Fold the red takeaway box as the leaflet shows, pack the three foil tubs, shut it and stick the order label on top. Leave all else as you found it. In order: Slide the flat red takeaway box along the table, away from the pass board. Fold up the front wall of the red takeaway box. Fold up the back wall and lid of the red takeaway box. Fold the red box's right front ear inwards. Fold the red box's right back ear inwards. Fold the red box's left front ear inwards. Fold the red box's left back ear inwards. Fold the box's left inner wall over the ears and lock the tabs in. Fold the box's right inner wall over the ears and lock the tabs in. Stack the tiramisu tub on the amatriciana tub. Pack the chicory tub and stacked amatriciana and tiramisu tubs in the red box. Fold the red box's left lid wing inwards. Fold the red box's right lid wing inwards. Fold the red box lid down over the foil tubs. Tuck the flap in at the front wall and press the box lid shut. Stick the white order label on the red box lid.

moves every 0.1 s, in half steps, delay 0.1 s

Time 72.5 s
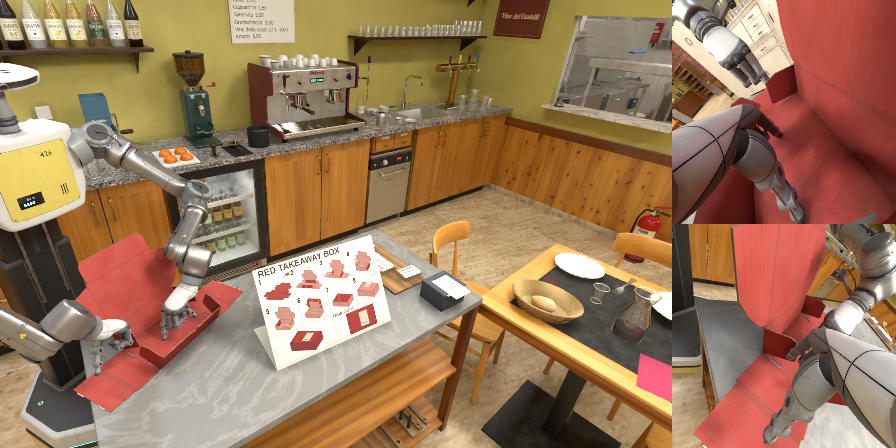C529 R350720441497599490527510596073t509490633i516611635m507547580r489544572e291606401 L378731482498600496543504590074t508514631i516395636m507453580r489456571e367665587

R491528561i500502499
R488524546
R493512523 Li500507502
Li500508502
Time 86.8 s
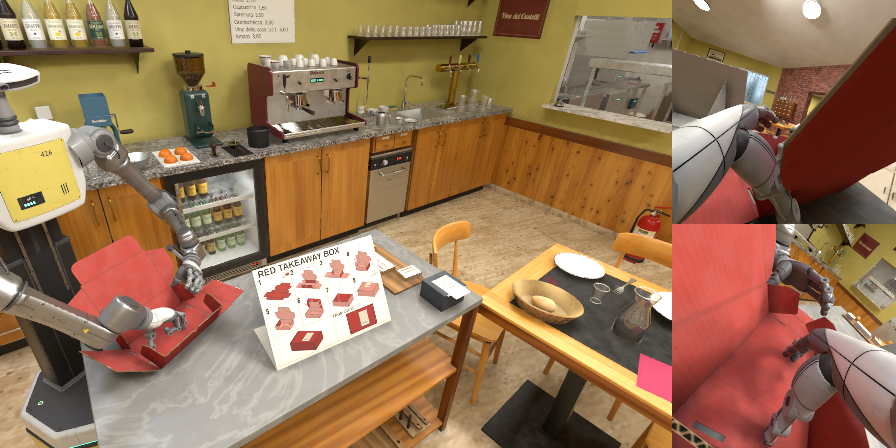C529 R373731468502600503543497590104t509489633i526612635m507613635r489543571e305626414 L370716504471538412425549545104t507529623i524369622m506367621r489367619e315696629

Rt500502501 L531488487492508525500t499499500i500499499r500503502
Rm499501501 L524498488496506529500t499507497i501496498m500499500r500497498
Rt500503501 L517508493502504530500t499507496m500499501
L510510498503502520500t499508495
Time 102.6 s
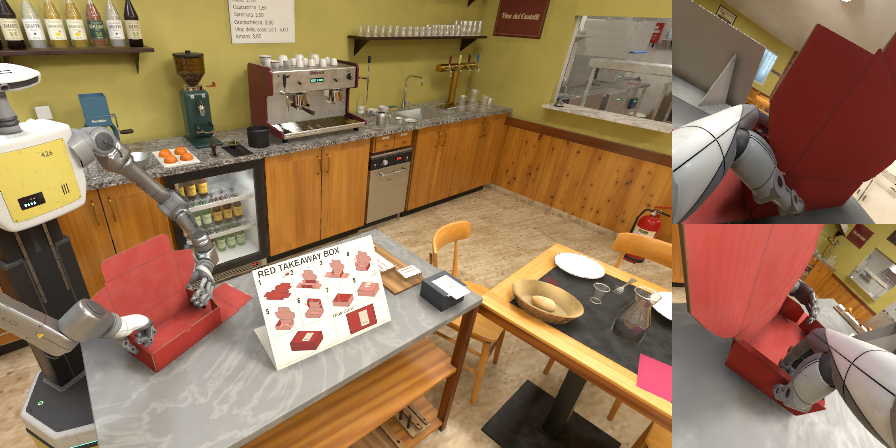C529 R364720448500600500549500587008t517540633i525564635m507563634r489546561e294611403 L380717499457528414418528550097t509506633i525392635m507393636r489391631e328693622

Rt492518493
R499502502t492518493 L498500499502500501500
R499510502497500501500t492518493 L498500499503500504500t500499501
R497514501t492518493
R497518501497500501500t492518493
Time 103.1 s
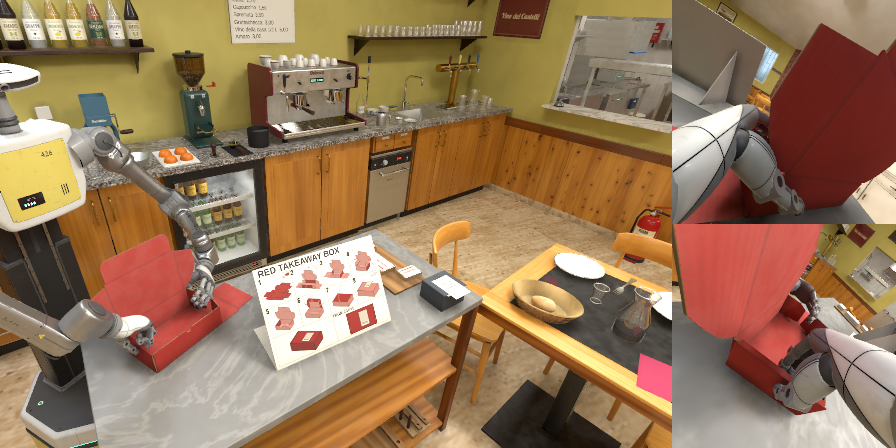C529 R364721448500600499549501587007t517540633i525563635m507562634r489546561e295611404 L380717499456528415418526551097t509506634i525392635m507393636r489391631e329692623

R497526501496500503500t492518494
R497530501t492518493i499491497m500494497 L504500497
R497536501496500503500t502521492m500493497
R496536498496498503500t502522492m500494498 L504498497
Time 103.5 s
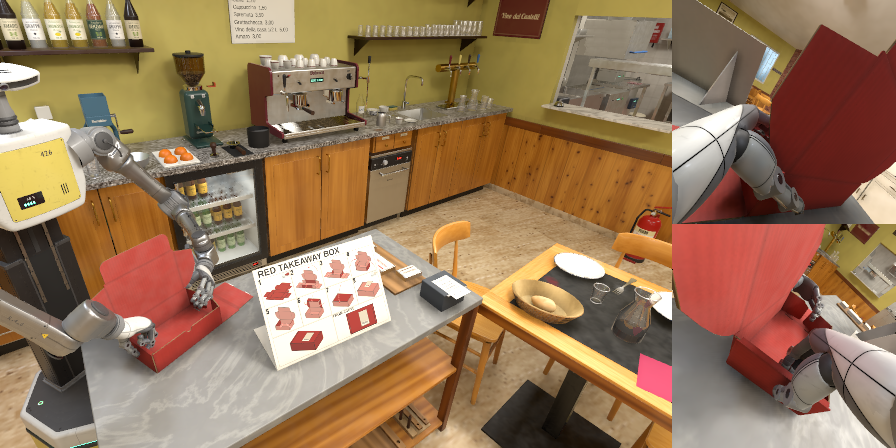C529 R364723448499600498549503587008t517538633i526562634m507561633r489546561e296612405 L380717499456528415418527551097t509505634i525392635m507393636r489391631e329692622

R495538497495498504500t502522492 L502498496
R494540499494500504500t502522492i498491497
R494540499t502522492
Rt502522492 L504500497
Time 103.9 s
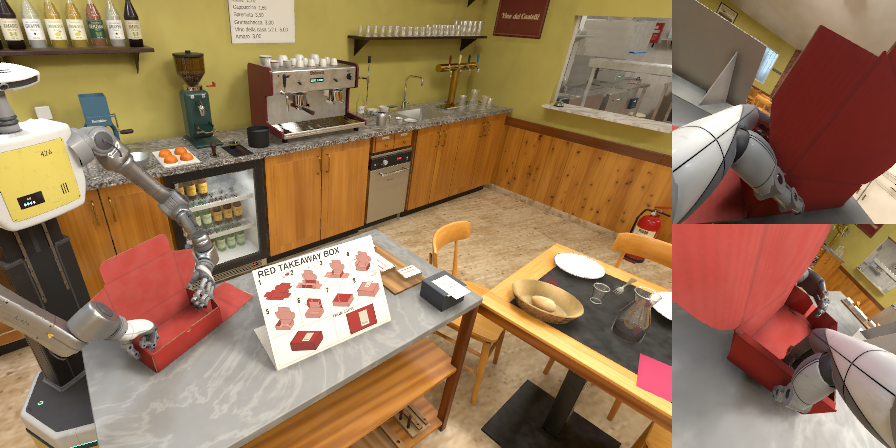C529 R365726448498600494549506587009t516537633i526562634m507561633r489546558e299613407 L380716499456528415418527551097t509505634i525392635m507393636r489391631e329692621

Rt502523492
Rt502523492 Lt500500499
Rt502523492
Rt502524492 Lt500501499
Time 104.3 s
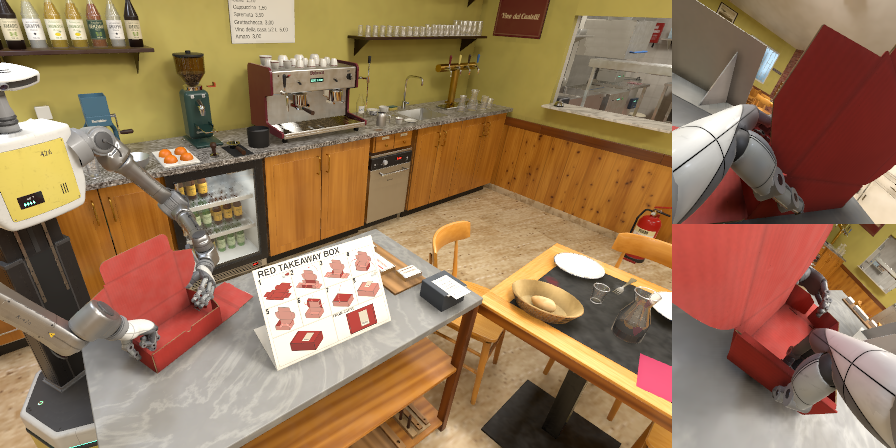C529 R365726448498600493549507587009t516536634i525562634m507561633r489546557e300613408 L381717499456528415418527551096t510505634i525392635m507393636r489391631e330692621

Rt502524492 Lt500501500
Rt502524492 L502502496
Rt502524491
Rt502524491
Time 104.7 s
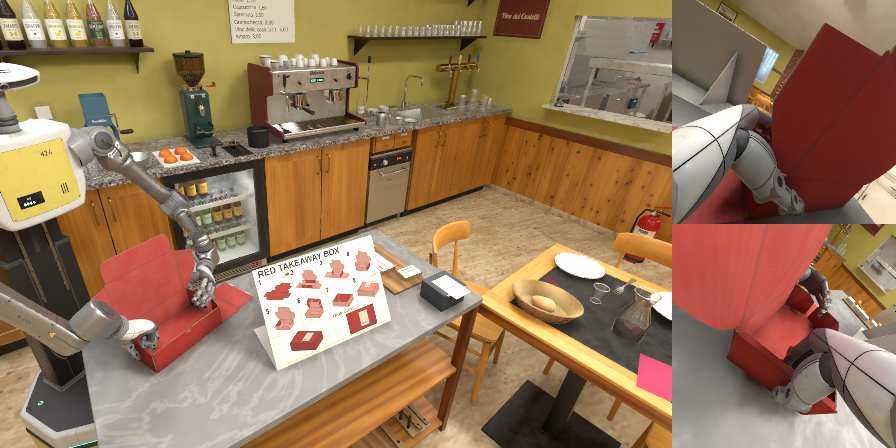C529 R365726448498600493549507587009t516536634i525562634m507561633r489546557e300613408 L381717499456528415418527551098t509506633i525392635m507393636r489391631e330692621

Rt502524491
Rt502524491
Rt503528489i498490497m499492497
Rt504533485i497487495m499490495
Rt504534485
Rt504534485 Lt500500501
Rt504534485
R491534495t504534485
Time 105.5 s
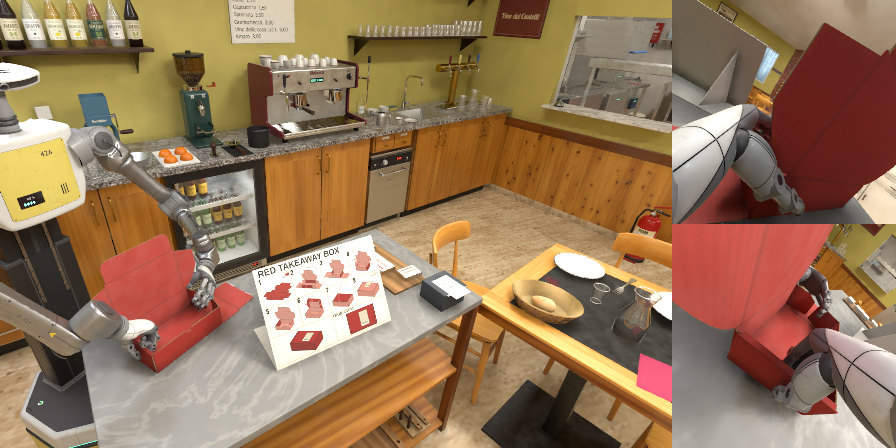C529 R365726448498600493548507587008t516536634i524561634m507560632r489546557e300613408 L381717499456528415418527551098t509507634i525392635m507393636r489391631e330692621

Rt504534485 L500500496t500498500
R491536495t504534485
Rt504534485
Rt504534485
Rt504534485
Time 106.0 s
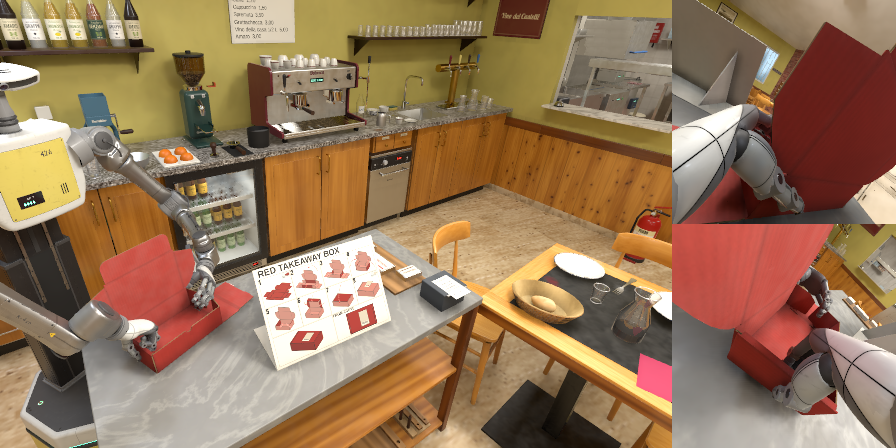C529 R365726448498600493548507587008t516536634i524561634m507560632r489546557e300613408 L381717498456528415418527551096t509505634i525392635m507393636r489391631e330692621

Rt504534485
Rt504534485 Lr499501500
Rt504534485
Rt504534485 L502500496499500497500t500500499
Rt504534485 L505498496
Rt504534485 L505498494497498496500
Rt504534485 L506498492t500501500r500499500
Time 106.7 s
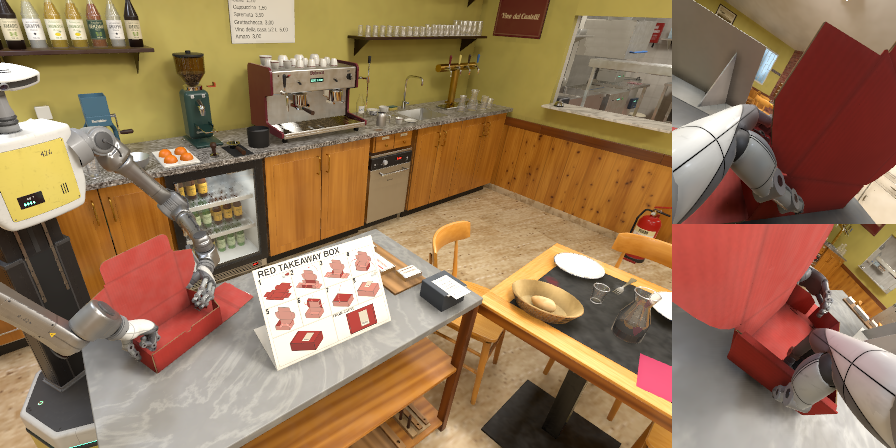C529 R365726448498600493548507587008t516536634i524561634m507560632r489546557e300613408 L381717498456528414418528551096t510505633i525392635m507393636r488392631e330693620

Rt504534485 L505500494499500497500
Rt504534485 L507498495
R491528495t504534485
R491518495t504534485
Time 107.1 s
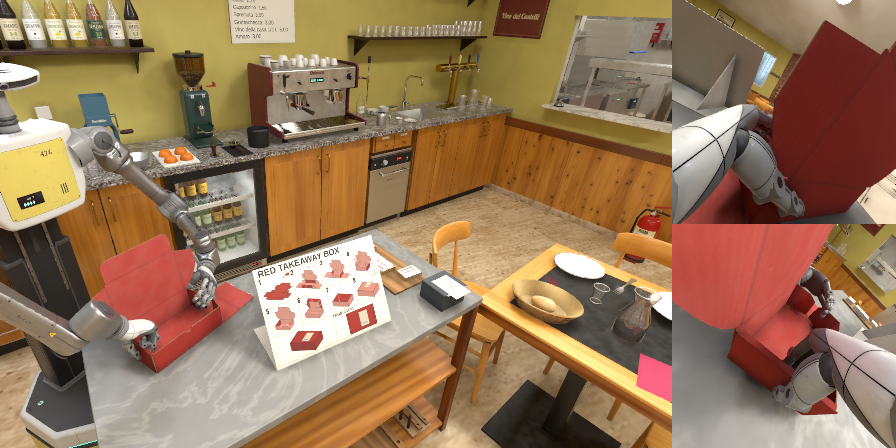C529 R365726448498600493548507587008t516536634i524561634m507560632r489546557e300613408 L382716498458528414419530550099t509508633i525392635m507393636r488391631e329694618

R491510495504500502500t504534485m499489495 Lt500497501
R491504495506500501500t504533485 Lt500497501
R492500498t504533485 Lt500496501
R492500498t504533485
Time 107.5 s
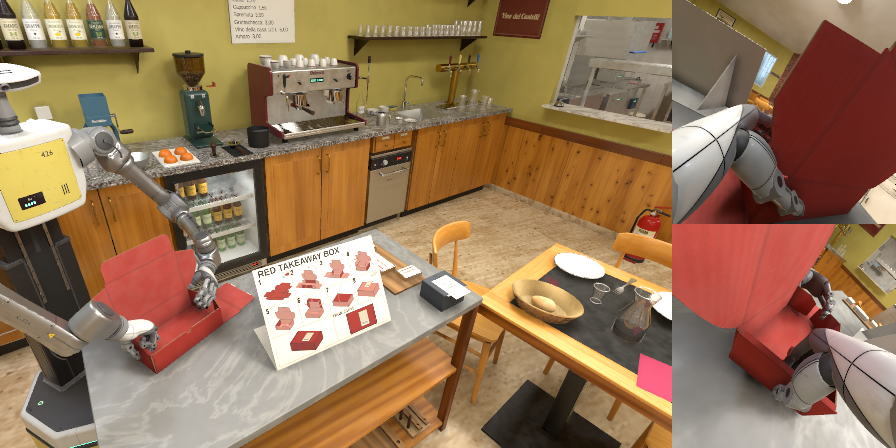C529 R365726448498600494548506587008t516537634i524562634m506560633r489547558e299613407 L383716497457528414419530550098t509507633i525392635m507393636r488391631e329694619

R494500499t504533485i499486494 L496500500498500499500t500498501
Rt504532485
Rt504532485i498486494
Rt504532485 L498498499
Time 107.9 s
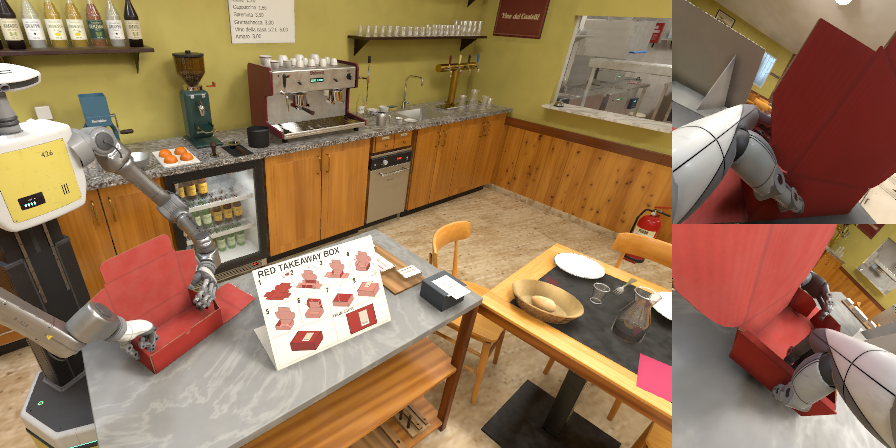C529 R364726448498600495548506587007t516538634i526562634m506560633r489547559e298613406 L383716497458528414419531550096t510505634i525392635m507393636r488391631e328694618

Rt504532485
Rt504532485
Rt504532485 Lt500501500
Rt504532485
Rt504532485 L497498501
Rt504532485 L496498503t500500499
Rt504532485
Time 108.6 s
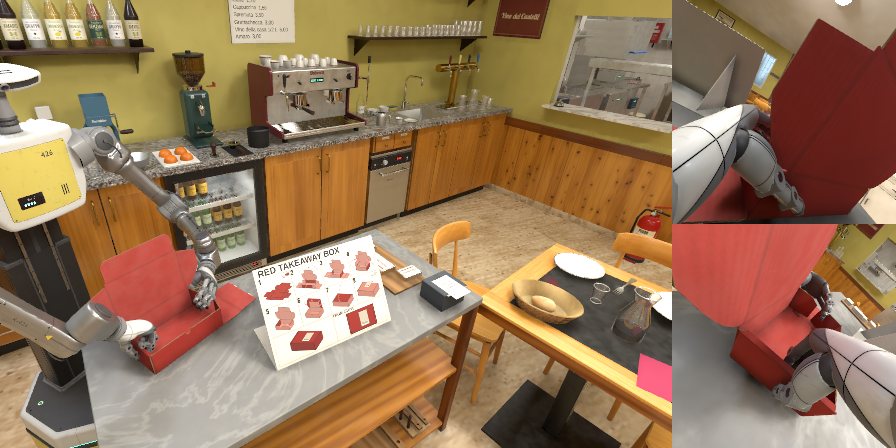C529 R364726448498600495548505587007t516538634i525562634m506560633r489547559e298613406 L383716497458527414419531550097t509506634i525392635m507393636r488391631e328694618

Rt504532485
R497500501t504532485
Rt504532485
Rt503532485 L498500499
R497502501503500499500t503532485 L501500498
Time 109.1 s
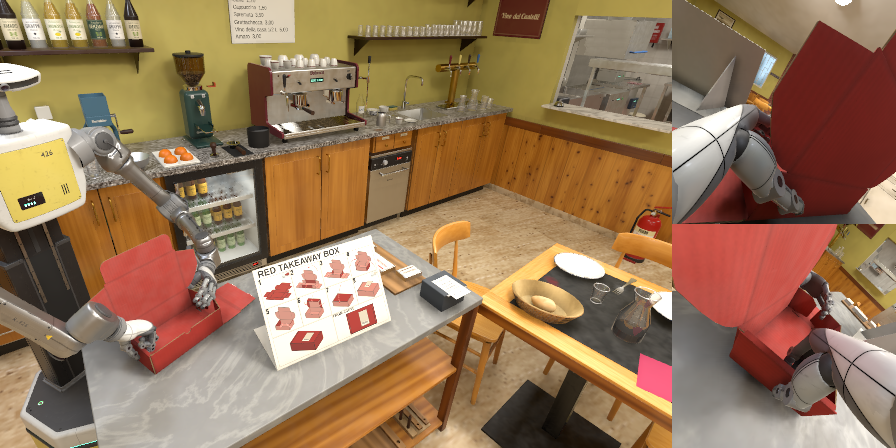C529 R364726448498600495548506587007t516538634i525562634m506560633r489547559e298613406 L383716497458528414419531550097t509506633i525392635m507393636r488391631e328694619

R496502500505500498500t503532485 L502502496502500501500
Rt503532485i498485494 L502506496
Rt503532485 L501508498503500504500
Rt503532485 L500508500
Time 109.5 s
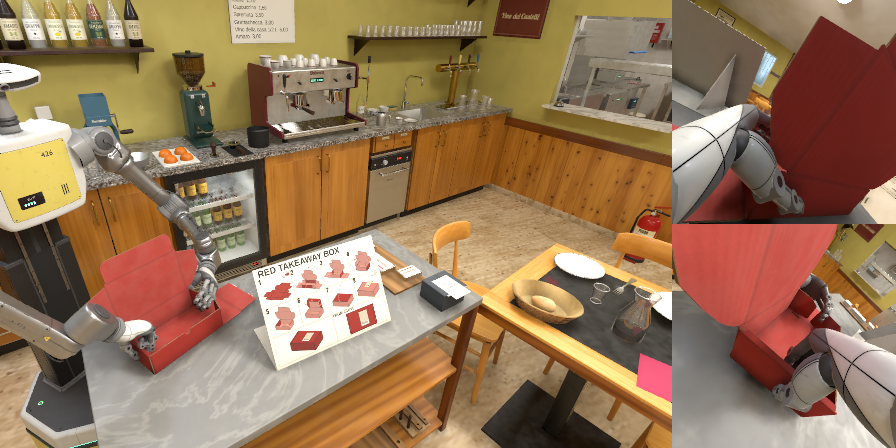C529 R364726448499600496548504587007t516538634i525562634m506560633r489547559e297614405 L383717497457528414419530550097t509506633i525392635m507393636r488391631e329694618

Rt504532485 L500506500503500504500
Rt504532485 Lr500501500
R498502499t504532485
Rt504532485 L498500499500500500500t500500501
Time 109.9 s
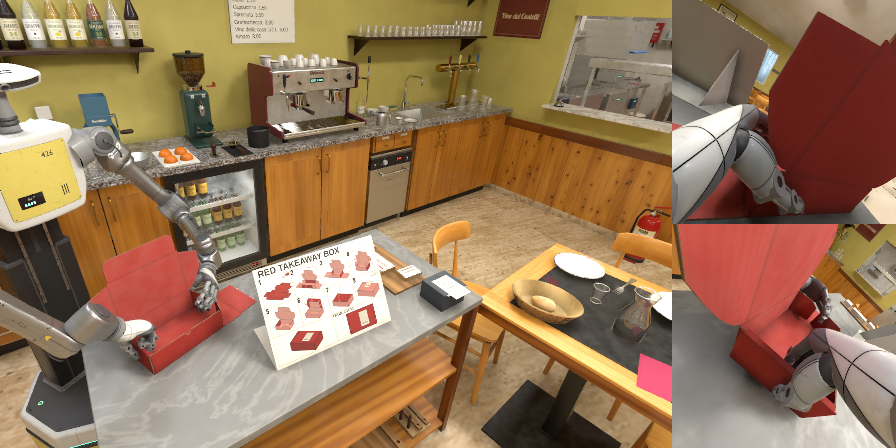C529 R364726448499600495548505588007t516537634i525562634m506560633r489547559e297614406 L383718497457528414418528550097t509506633i525392635m507393636r489391631e330693618

Rt504532485
Rt504532485
Rt504532485 L498500499501500503500
Rt504532485 L498500499503500504500
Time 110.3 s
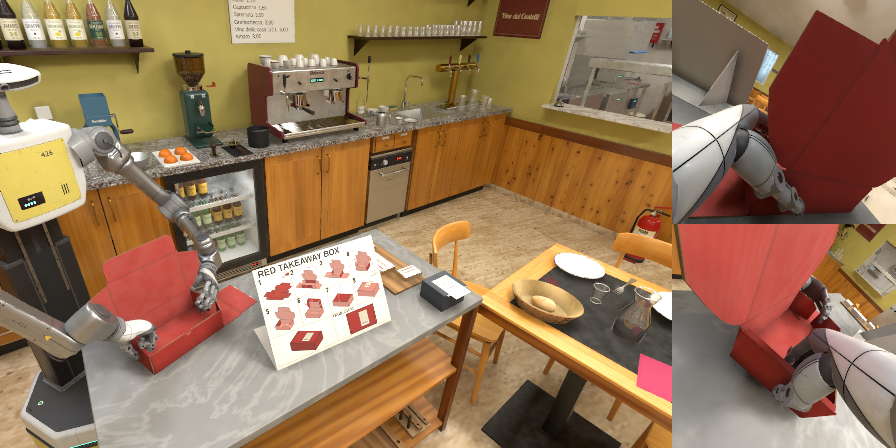C529 R364726448499600495548504588007t516537634i525562635m506560633r489547559e297614406 L383718497457528414418528550098t509506634i525392635m507393636r489392631e330694618

Rt504532485 L497500496503504504500r499500500
Rt504532485 L496500498503508504500
Rt504532485 L495500497501512503500
Rt504532485 L494498499502514501500
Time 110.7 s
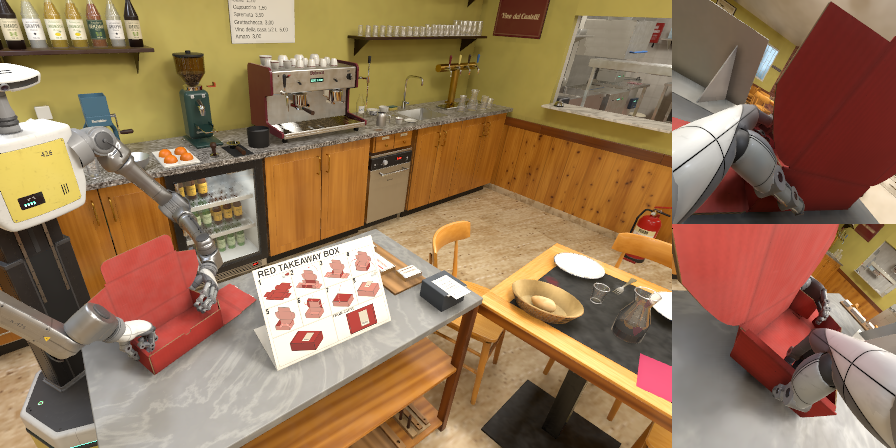C529 R364726448499600496548504587007t516538634i525562635m506560633r489547559e297614405 L383719496454529416419525553097t509506634i525392635m507393636r488392631e332693618

Rt504532485 L492498498502514501500
Rt504532485 L494500499502514501500
Rt504532485 L495498497502512501500
Rt504532485
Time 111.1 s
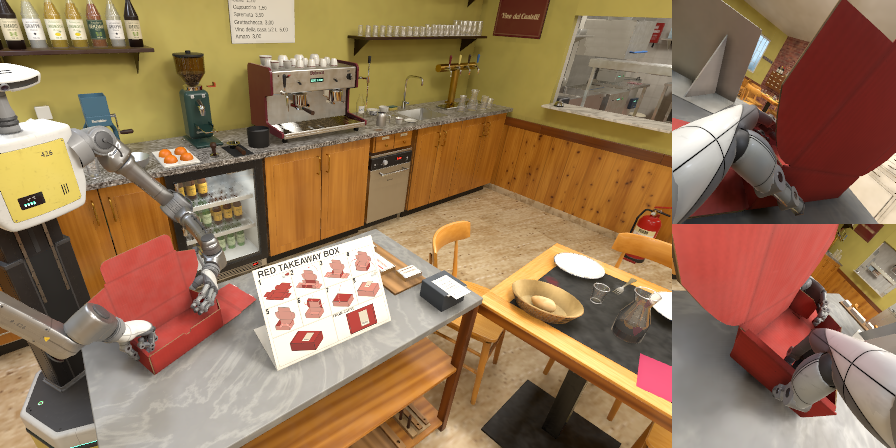C529 R364726448499600496548504587007t516538634i525562635m506560633r489547559e297614405 L381719496445529422425524561097t509506634i525392635m507393636r488392631e334692615

Rt504532485i497485493 L497498501
Rt504532485
Rt504532485
Rt502517494i500492497m500495497r500500501 L497496501496500495500
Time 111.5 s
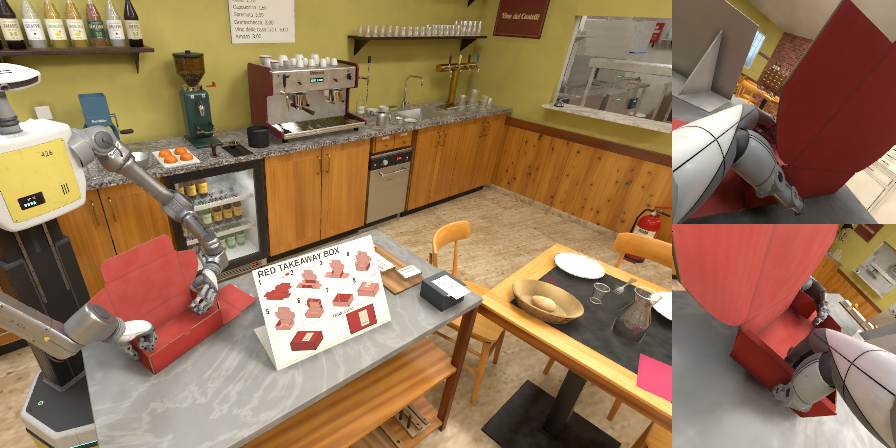C529 R364726448499600496548504587007t516538634i524562634m506560633r489547559e297614405 L381719496443529423426523564097t509506634i525392635m507393636r488392631e336691615

R497498501t500499500i501500500m500499500 L494492504489500486500
R497496501502504501500m500501500 L495486504484500478500
R496494498502508501500i500501500 L499484506482502477500e484516478
R495494497502514501500t500501500i500501500m500501500 L507482508486504484500
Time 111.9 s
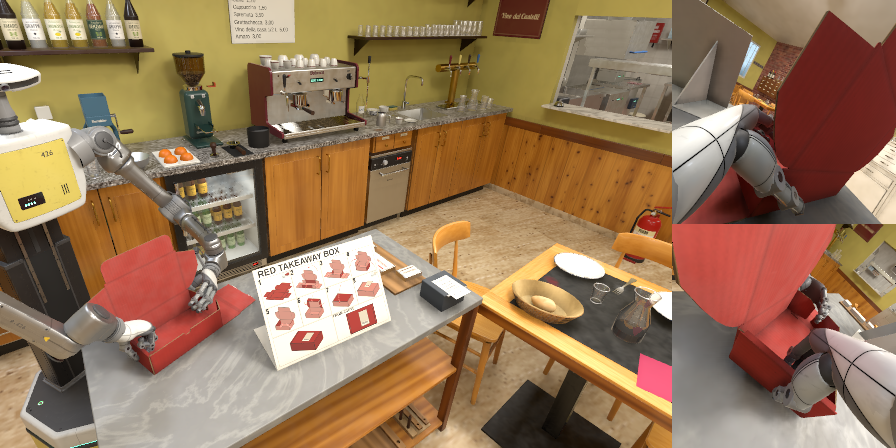C529 R364726448499600496549504587011t516535634i525563634m506560633r489547559e297614405 L381718497446529421429534562097t509506634i525392635m507393636r488392631e332694613

R493494496502520501500t500501499i500502500m500501500 L519484507495506493500
R494494495500518500500m500502500r500500499 L521486506498506499500
R495496497500510500500i500501500
Ri500499500
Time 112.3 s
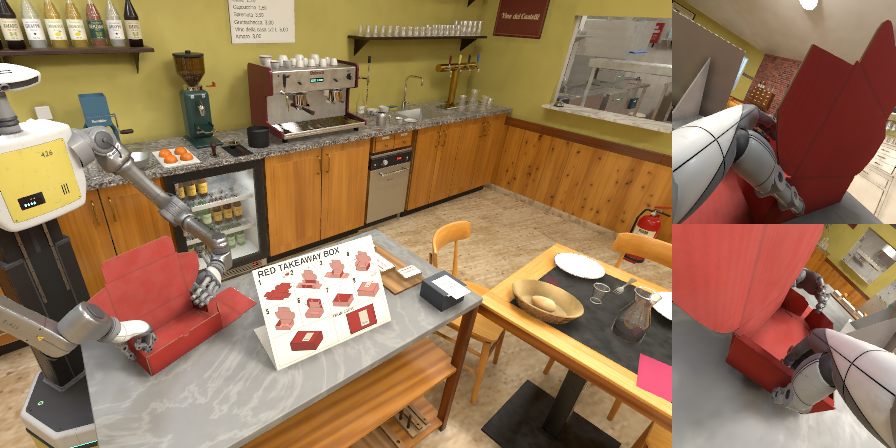C529 R363725447498600497559504580013t516535634i525564634m506563633r489547559e294613403 L384714498445528421434543562097t509506634i525392635m507393636r488392631e334694610

Rt500499501i501502501m501504502r500497511
Rt500502500i500501500m500502501r500497512
Rt500507498i500499499m500499500r500498508 Lt499504499i500497500m500495500r500495500
Rt500500501i500501500m500501500r500500507 Lt499507497i500492498m500492498r500492499
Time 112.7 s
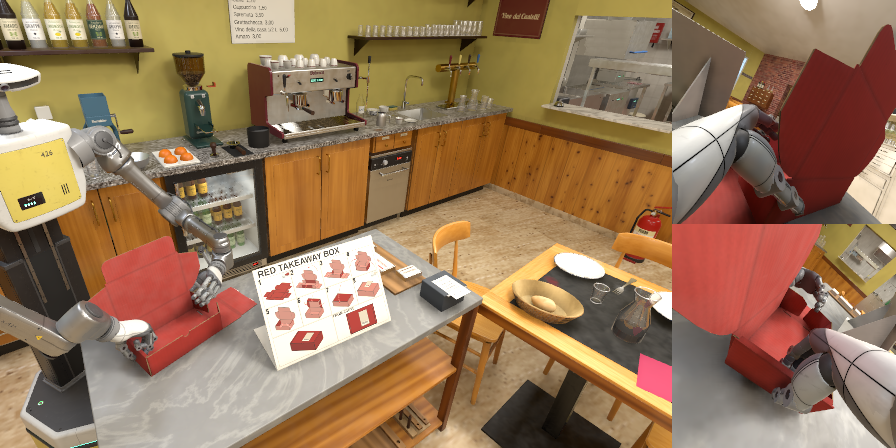C529 R363724447498600497560503580015t516534634i525566635m507566635r490544565e294612403 L384714498444528422434543562097t509506634i525392635m507393636r488392631e334694610

Rt500499501m500502501r500500507 Lt499510495i500490496m500489496r500490496
Rt500498501r500499506 Lt499511494i500489494m500489494r500490495
Rr499500506 Lt499512494i500489493m500489493r500492495
R500500500500500500500r499500506 Lr500492495
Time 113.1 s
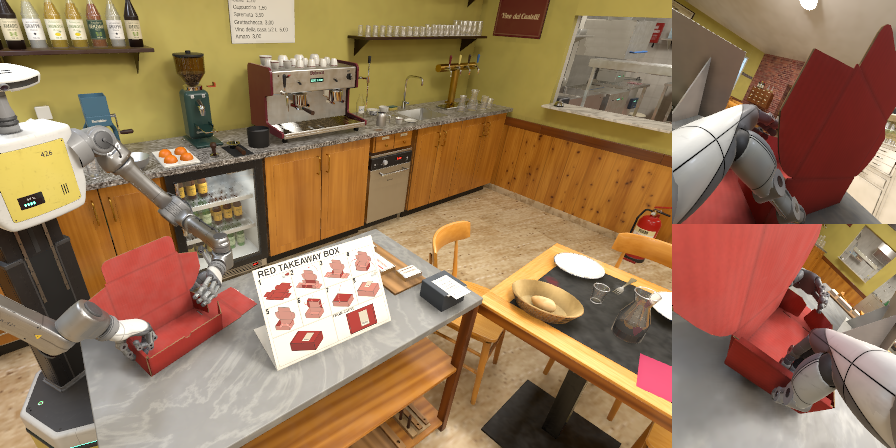C529 R363724447499600497560503580016t516534635i525566635m507567635r490543568e293612403 L384714498444528422434542562104t508516630i525382632m507381632r488381628e334694610

Lm500496498
Rr500501506
R497502501 Lt500501500
hold
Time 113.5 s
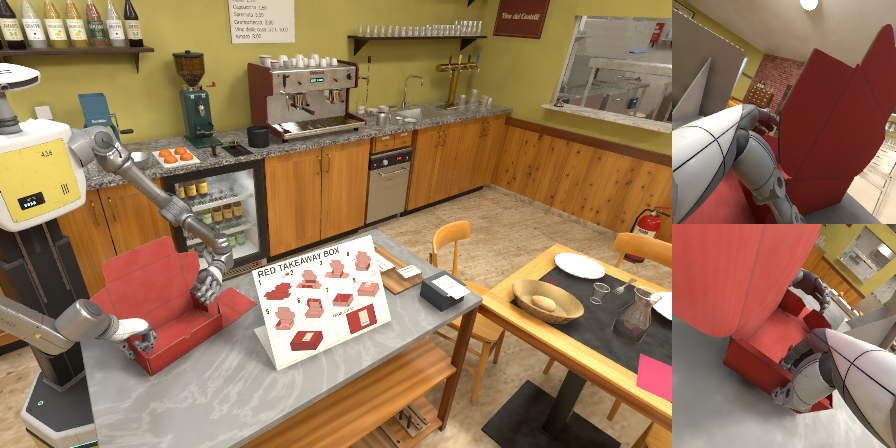C529 R363723447499600497561503580017t516534635i525566635m506567635r489542571e293612402 L384714498444528422434542562104t507522626i525374627m507374627r488373623e334694610

R497506501
R497514501501500503500r500501503
R496518503502500505500
Rr500501503
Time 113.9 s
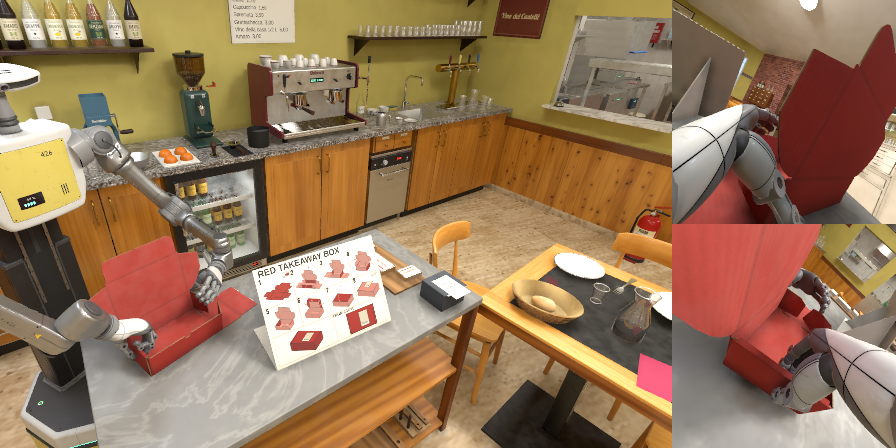C529 R363724447499600497561503579017t516534635i525566635m506567635r489543570e293612402 L384714498445528422434543562104t507523626i525374627m507374627r488373623e334694610

Rt500501499r500501505
R496514500
L498498499
Rt500502500r500501507 L501500498504500502500
L507506495509500509500
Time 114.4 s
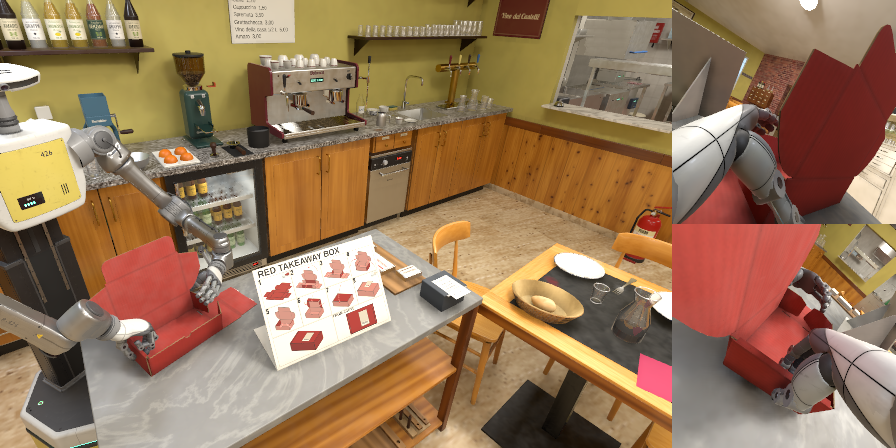C529 R363724447498600497561504579017t516533634i525566635m506567635r489544569e294612403 L384714498445528422434543562104t507523626i525374627m507374627r488373623e334694610

L511510492512500515500
Rr500501508 L506508492511500514500
Rt500502499 L503506495508500511500
L501504498507500508500
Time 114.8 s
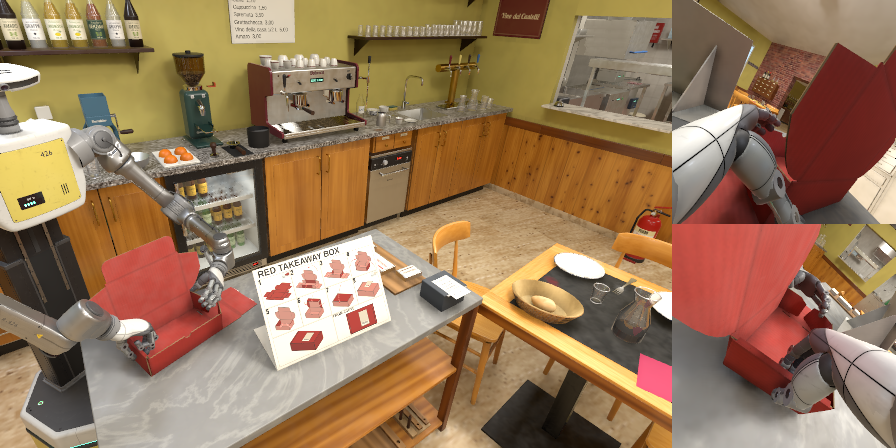C529 R363724447498600497561504579017t516534635i525566635m506567635r490544569e294612403 L386716497442528424431532565104t507523626i525374627m507374627r488373623e337691610

Rt500502499r499500509 L503504499505500507500
L500504500504500505500
Rt500503500 Lr499501501
Rr500501509
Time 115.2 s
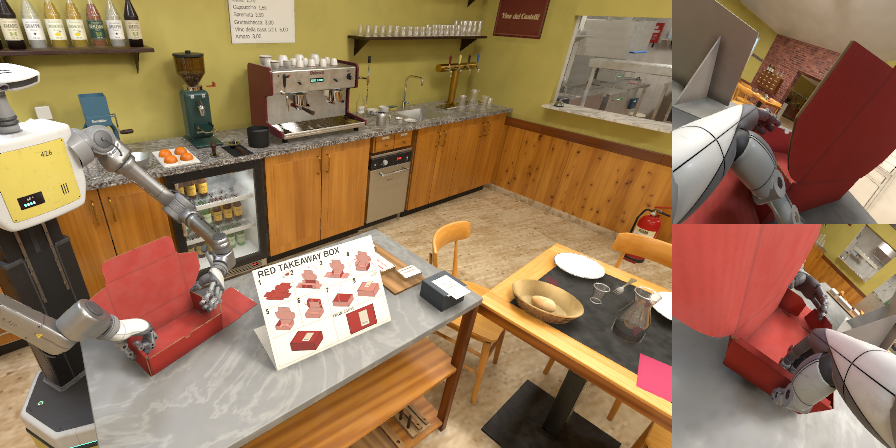C529 R363724447498600497561504579017t516534634i525566635m506567635r489543570e294612403 L386717497441529425429526566104t507523626i525374626m507374627r490373623e339690611

Lr498501501
L499500497t500498501i500502502m500503502r499503502
L498500495502500501500t500499500i500501500m500501500r499505503
L499502493504500500500t500493503i500504502m500503501
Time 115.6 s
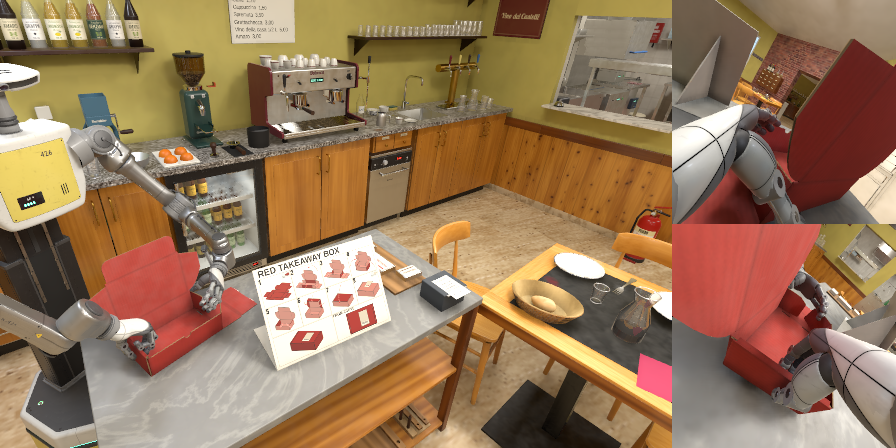C529 R363724447499600496561504579016t516534635i525566635m506567635r489542570e294612403 L386717497441529425429526566104t507522627i525375627m507375628r490374624e339690611

L497502492506500501500t500484505i500508503m500505501
L498502490506500501500t499477506i500512504m500507502
L500500491506500501500t499481504m500506501
L499500493t499511496i500495499m500498501
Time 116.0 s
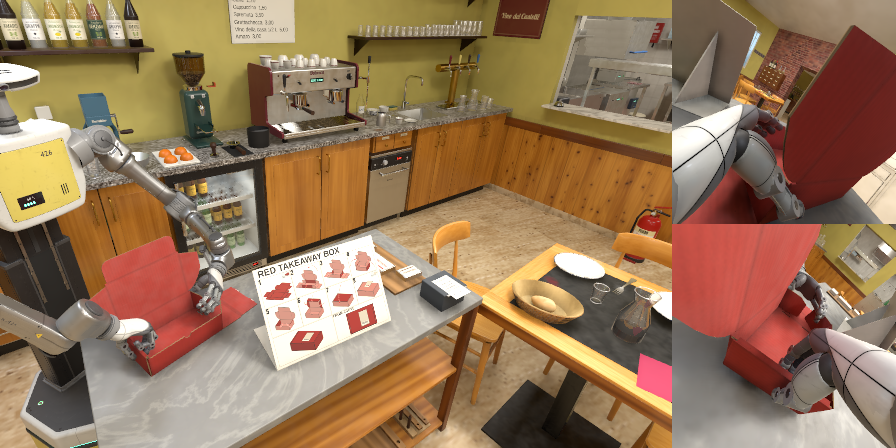C529 R363724447499600497561504579016t516534635i525566635m506567635r489542570e294612403 L386718495441532426429523567104t509507632i525385631m507381630r489378626e340689611

Rr500502509 Lt498512496i500490497m500495499r500501501
R496516500503498504500t501503499 Lt498506498i500494498m500497500r500503502
Rr499502509 Lt499505498i500499500r500499500
L500498500
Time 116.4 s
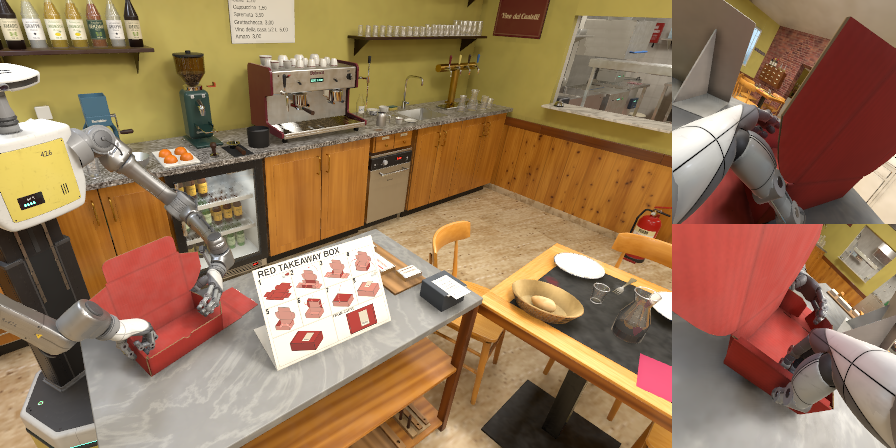C529 R363724447499600497560503580016t516535634i525566635m506567635r490543570e294612403 L386718494441533426429523567104t508515629i525379629m507378630r489380627e341688611

Lr500498499
hold
Rt500502499
L503500499
Rr500503509
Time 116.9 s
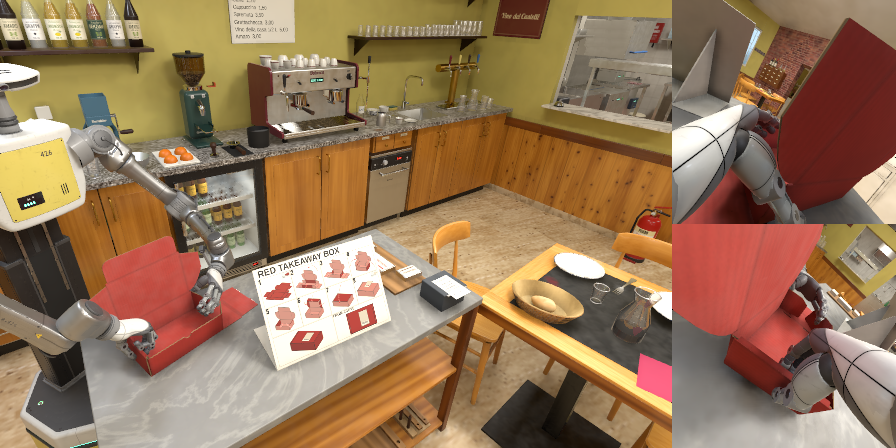C529 R363724447499600496560503580016t516535634i525566635m506567635r489542570e294612403 L386718494441533426429523567104t508519628i525379630m507379630r489378626e341688611

hold
hold
L493492505496500487500t500503499i500497498m500497498r500497498
L488482510489500474500t499507498i500493496m500493496r500494495
L495478518489502472500t499510496i500491493m500490493r500493494
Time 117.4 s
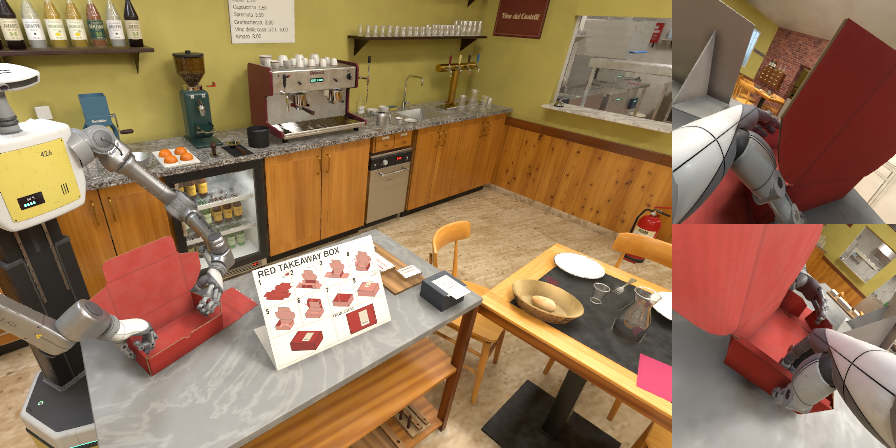C529 R363724447499600497560503580016t516535634i525566635m506567635r489543570e294612403 L386717495442534426430526566104t508520627i525378629m507378629r489377626e340689612

Rt500502500 L509478527497504480500i500493494r500493494
L532478539511504497500t499505497e534466526
L552480551521506511500r500497498e560442533
Rr500502509 L565484558527506518500t500503499
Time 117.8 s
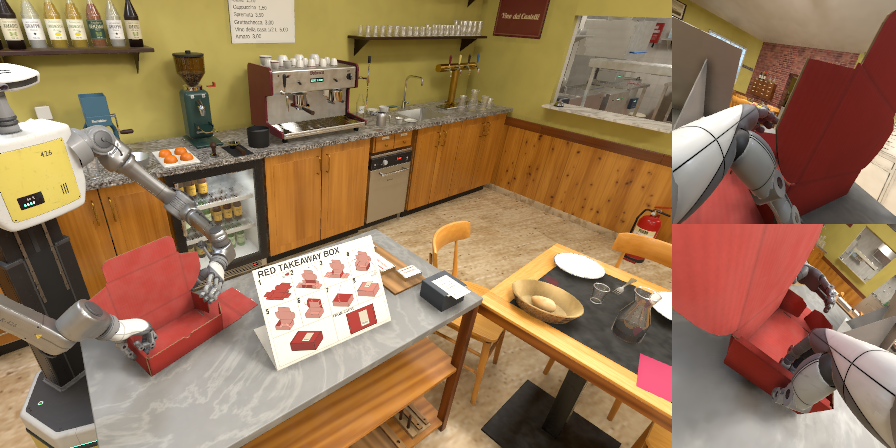C529 R363724447499600497560503580016t516535634i525566635m506567635r489543570e294612403 L388713500446541427436536568104t507527625i525369622m507368623r489369619e340687616

L560496553528504519500t500503498
Rt500501500 L536526530520504513500
Rr499501509 L506554501511502505500
L483546476
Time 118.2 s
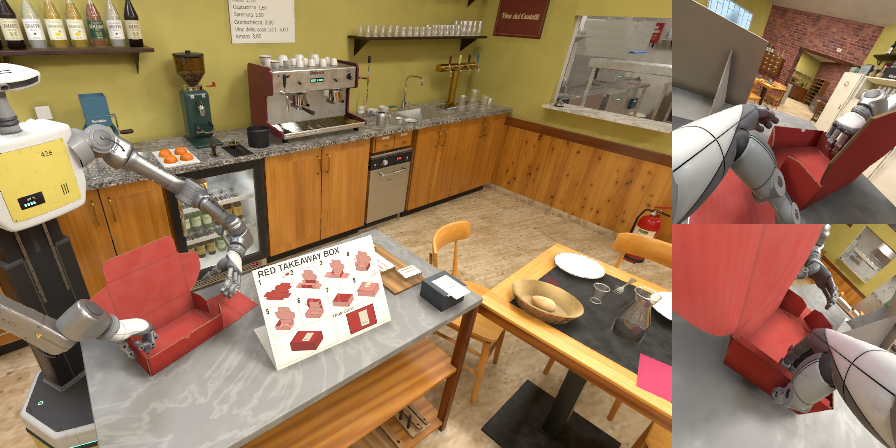C529 R363724447499600497560503580016t516535634i525566635m506567635r490543570e294612403 L399714511438546436435516575104t506531623i525369622m507368623r489368618e351677618

L469518459
L463502454500500500500
L462500451e500506487
Rr500501509 L462502451
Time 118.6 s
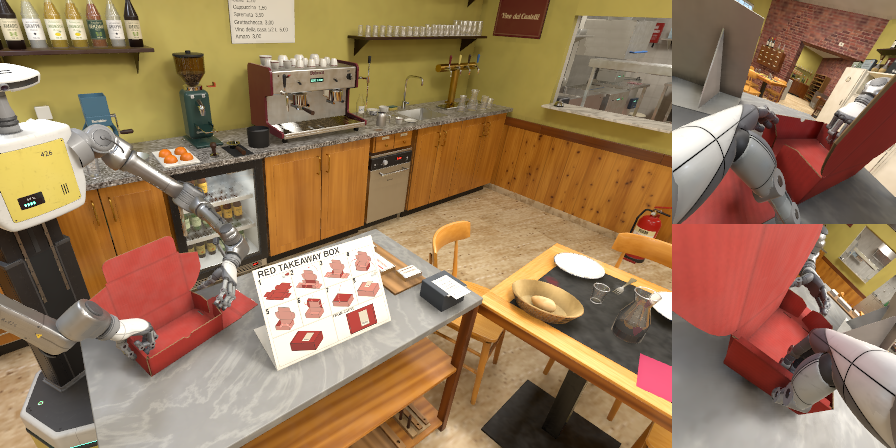C529 R363724447499600497560503580016t516534634i525566635m506567635r489543571e294612403 L394720504438546437435514575104t506531623i525369622m507368622r489368618e350680614

L466500456
L478500473
L491496491
L504480509498500499500
